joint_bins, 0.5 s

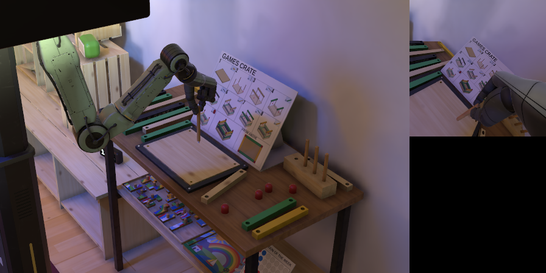R joints 15 6 127 15 -98 -19, 541 -56 220, 1 -1 -100, 98 18 0, 0, tips 20 43 148, 22 69 150, 8 54 76, -14 52 67. Torso joints 745. Base. Camera -605 -1615 1289, 51 68 -52, 80 -60 0

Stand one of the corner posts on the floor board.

95 99 143 145 135 101 0 128 128 128 128 128 128 128 128 128 128 128 128 128 128 128 128
